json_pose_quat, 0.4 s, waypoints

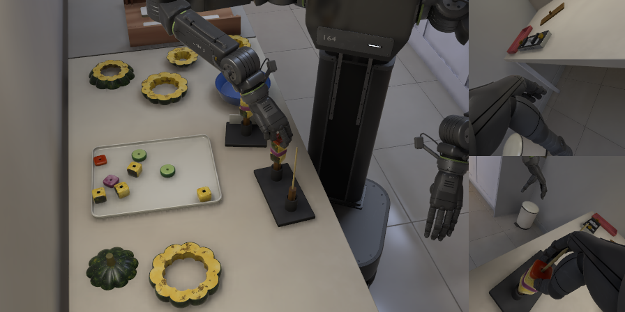R 422 -113 951, -15 13 -98, 62 79 1, 24, tips 12 21 104, 20 57 105, 6 58 104, -9 36 47, -18 35 43. L 502 260 886, 0 0 -100, -100 0 0, 81, tips 13 10 103, 18 -89 104, 3 -90 105, -11 -90 102, -24 -88 86. Base. Camera 1397 91 1850, -68 -22 -70, -31 95 0
{"right": {"position": [0.422, -0.113, 0.951], "rotation": [0.093, -0.325, -0.940, -0.036], "gripper": 0.024, "thumb": [0.012, 0.021, 0.104], "index": [0.020, 0.057, 0.105], "middle": [0.006, 0.058, 0.104], "ring": [-0.009, 0.036, 0.047], "little": [-0.018, 0.035, 0.043]}, "left": {"position": [0.502, 0.260, 0.886], "rotation": [0.001, 0.707, -0.707, -0.001], "gripper": 0.081, "thumb": [0.013, 0.010, 0.103], "index": [0.018, -0.089, 0.104], "middle": [0.003, -0.090, 0.105], "ring": [-0.011, -0.090, 0.102], "little": [-0.024, -0.088, 0.086]}, "base": [0.000, 0.000, 0.000]}

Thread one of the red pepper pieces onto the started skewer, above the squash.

{"right": {"position": [0.421, -0.114, 0.951], "rotation": [0.095, -0.325, -0.940, -0.033], "gripper": 0.023, "thumb": [0.012, 0.020, 0.104], "ring": [-0.009, 0.035, 0.047], "little": [-0.018, 0.034, 0.044]}}
